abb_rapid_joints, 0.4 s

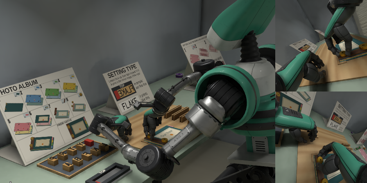R joints 89 9 -95 103 48 -111 127, 449 37 819, 1 -1 -100, 80 -59 2, 19, tips 15 30 124, 24 63 125, 6 65 125, -10 43 56, -22 42 51. L joints 43 31 -29 82 101 -68 -60, 540 71 805, -4 -51 -86, -25 84 -48, 12, tips 15 -34 124, 21 -61 126, 4 -61 125, -12 -61 122, -28 -64 109. Torso joints 189. Base. Camera -424 1378 1522, 55 -78 -31, -82 -57 0
T_ROB_R: MoveAbsJ [89.4,9.2,-94.8,102.9,47.6,-110.5,126.5], vmax, fine, tool0;
T_ROB_R: g_MoveTo 18.6;
T_ROB_R: Set_thumb [15.2,30.4,123.8];
T_ROB_R: Set_index [23.9,63.5,124.7];
T_ROB_R: Set_middle [5.6,64.6,125.1];
T_ROB_R: Set_ring [-10.3,43.2,56.1];
T_ROB_R: Set_little [-22.1,42.2,51.0];
T_ROB_L: MoveAbsJ [42.8,30.7,-29.3,82.0,100.8,-68.3,-60.2], vmax, fine, tool0;
T_ROB_L: g_MoveTo 12.0;
T_ROB_L: Set_thumb [15.1,-33.6,123.8];
T_ROB_L: Set_index [20.8,-60.5,125.7];
T_ROB_L: Set_middle [4.1,-60.8,125.4];
T_ROB_L: Set_ring [-12.5,-61.1,121.7];
T_ROB_L: Set_little [-27.7,-63.7,109.3];
Set_torso [189.4];
Set_base [0.0,0.0,0.0];

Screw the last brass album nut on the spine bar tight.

T_ROB_R: MoveAbsJ [95.3,18.8,-100.0,113.7,44.0,-92.0,106.9], vmax, fine, tool0;
T_ROB_R: g_MoveTo 25.3;
T_ROB_R: Set_thumb [15.2,26.2,124.0];
T_ROB_R: Set_index [23.8,67.4,125.0];
T_ROB_R: Set_middle [5.6,68.6,125.2];
T_ROB_R: Set_ring [-10.4,43.5,55.9];
T_ROB_R: Set_little [-21.7,42.2,51.0];
T_ROB_L: MoveAbsJ [42.6,30.3,-29.5,81.2,100.6,-68.3,-60.8], vmax, fine, tool0;
T_ROB_L: g_MoveTo 29.8;
T_ROB_L: Set_thumb [12.0,-16.6,126.7];
T_ROB_L: Set_index [20.8,-60.7,125.8];
T_ROB_L: Set_middle [4.1,-60.8,125.7];
T_ROB_L: Set_little [-27.7,-63.6,109.3];
